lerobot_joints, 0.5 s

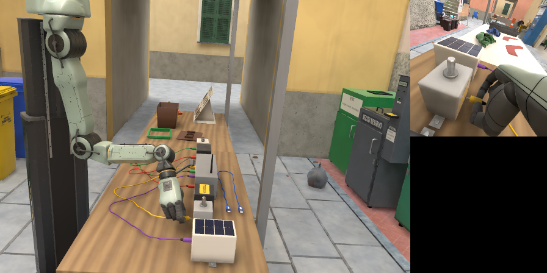R joints -35 5 94 -35 -74 88, 579 222 35, 25 24 -94, 73 -69 2, 1, tips 23 41 128, 26 68 131, 8 54 75, -14 52 67. Torso joints 734. Base. Camera 1423 -450 697, -71 64 -29, 65 76 7
{"j1.pos": -35.0, "j2.pos": 4.8, "j3.pos": 94.0, "j4.pos": -34.8, "j5.pos": -73.9, "j6.pos": 87.5, "grip.pos": 1, "thumb_x.pos": 23.5, "thumb_y.pos": 40.9, "thumb_z.pos": 128.5, "index_x.pos": 25.5, "index_y.pos": 67.8, "index_z.pos": 130.7, "middle_x.pos": 8.2, "middle_y.pos": 53.9, "middle_z.pos": 75.0, "ring_x.pos": -13.6, "ring_y.pos": 52.4, "ring_z.pos": 66.9, "t1.pos": 734.3, "forward.pos": 0.0, "left.pos": 0.0, "turn_left.pos": 0.0}

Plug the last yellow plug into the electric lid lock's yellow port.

{"j1.pos": -35.4, "j2.pos": 6.5, "j3.pos": 92.0, "j4.pos": -34.9, "j5.pos": -73.9, "j6.pos": 87.8, "grip.pos": 0, "thumb_x.pos": 25.3, "thumb_y.pos": 54.0, "thumb_z.pos": 122.4, "index_x.pos": 26.5, "index_y.pos": 56.9, "index_z.pos": 124.7, "middle_x.pos": 8.2, "middle_y.pos": 53.8, "middle_z.pos": 75.1, "ring_x.pos": -13.6, "ring_y.pos": 52.4, "ring_z.pos": 66.9, "t1.pos": 734.3, "forward.pos": 0.1, "left.pos": 0.0, "turn_left.pos": 0.0}
